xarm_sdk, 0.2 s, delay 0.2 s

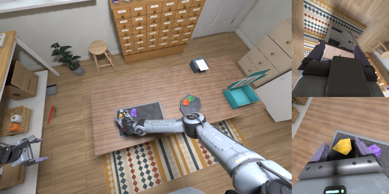R 483 115 906, 63 31 -71, 44 -90 0, 83. L 338 525 1094, 10 -5 -99, 95 31 8, 94. Head -13 66. Camera 218 -14 1757, 40 -9 -91, -23 -97 0
right.set_servo_cartesian([483.3, 114.8, 906.1, -179.8, -44.5, 26.0])
right.set_gripper_position(749)
left.set_servo_cartesian([337.5, 525.1, 1094.3, 175.6, 4.5, 107.5])
left.set_gripper_position(850)
head.move(-13.4, 66.0)

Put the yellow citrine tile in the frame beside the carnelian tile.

right.set_servo_cartesian([483.8, 114.7, 898.7, -179.9, -44.5, 26.1])
left.set_servo_cartesian([337.7, 525.0, 1094.3, 175.6, 4.5, 107.6])
